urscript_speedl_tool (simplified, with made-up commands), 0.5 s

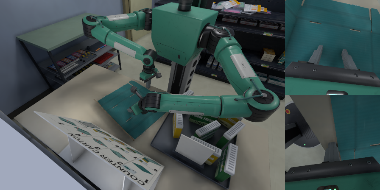R 34 605 675, 0 100 -1, -72 -1 -69, 0. L -52 599 494, -46 74 48, 72 0 69, 54. Base. Camera 617, 0 71 70, 100 1 0

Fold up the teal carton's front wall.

right: speedl(in_tool([0.000, 0.020, -0.011, 0.00, 0.00, 0.00]), a=5)
right: rq_move(255)
left: speedl(in_tool([0.000, 0.000, 0.000, 0.00, 0.00, 0.00]), a=5)
left: rq_move(129)
set_base([0.000, 0.000, 0.000])
